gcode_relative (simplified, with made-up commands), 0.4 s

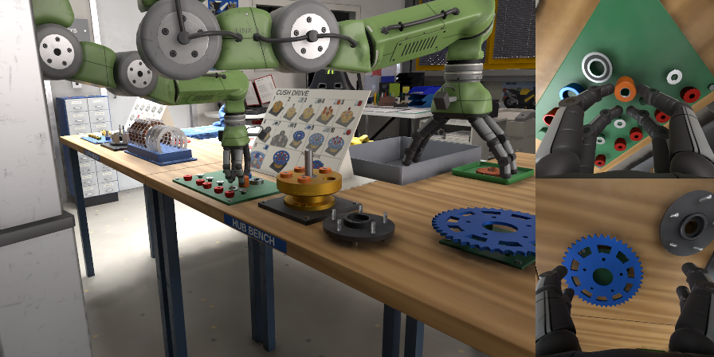R 506 -413 1002, 0 -1 -100, 0 100 -1, 126, tips 18 -85 140, 18 85 140, -18 85 140, -18 -85 140. L 529 199 885, 0 0 -100, -85 -53 0, 29, tips 19 23 147, 18 -22 147, -18 -10 147, -18 10 147. Base. Camera -272 -695 1183, 70 67 -25, 69 -72 -3

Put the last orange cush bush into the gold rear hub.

T2 G91 G1 X0.0 Y0.0 Z0.0 A0.0 B0.0 C0.0 S16.2
T2 M100 (thumb) 0.0 -7.7 -1.9
T2 M100 (index) 0.0 9.9 -2.9
T2 M100 (middle) 0.0 8.2 -3.7
T2 M100 (ring) 0.0 -8.2 -3.7
